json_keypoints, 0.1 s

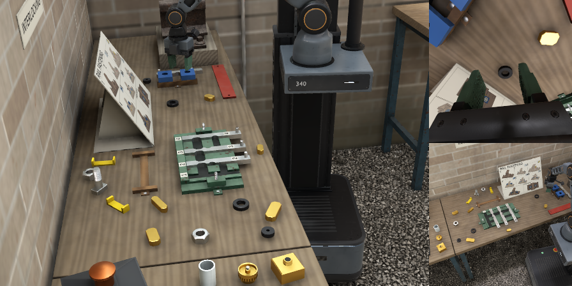R 43 -480 126, 0 0 -100, 37 93 0, 54. Base. Camera 1962 -240 874, -87 -6 -49, -4 100 -4
{"arm": {"points": [42.8, -479.6, 246.2, 29.1, -513.9, 126.2, 56.4, -445.4, 126.2]}, "base": [0.0, 0.0, 0.000]}

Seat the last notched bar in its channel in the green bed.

{"arm": {"points": [-21.5, -496.6, 235.8, -45.9, -524.2, 115.8, 1.9, -468.1, 115.9]}}
